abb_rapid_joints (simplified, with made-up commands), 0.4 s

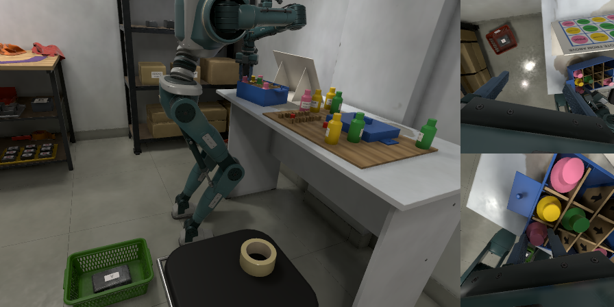R joints 95 -5 -106 105 -89 73 56, 280 95 853, -1 0 -100, 80 -60 -1, 40. L joints 136 51 -125 83 -64 96 10, 482 351 1108, 1 0 -100, -26 -97 0, 110. Torso joints 355. Base. Camera -321 -1284 1119, 33 84 -43, 94 -34 7
T_ROB_R: MoveAbsJ [94.7,-5.1,-106.0,104.8,-89.1,72.8,55.7], v10, fine, tool0;
T_ROB_R: g_MoveTo 40.1;
T_ROB_L: MoveAbsJ [136.0,51.0,-124.8,82.7,-63.7,96.2,9.8], v10, fine, tool0;
T_ROB_L: g_MoveTo 110.0;
Set_torso [354.5];
Set_base [0.0,0.0,0.0];

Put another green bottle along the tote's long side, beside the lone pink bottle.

T_ROB_R: MoveAbsJ [100.0,1.2,-102.7,110.7,-84.3,74.7,58.0], v150, fine, tool0;
T_ROB_L: MoveAbsJ [135.9,50.9,-124.8,82.6,-63.7,96.1,9.8], v10, fine, tool0;
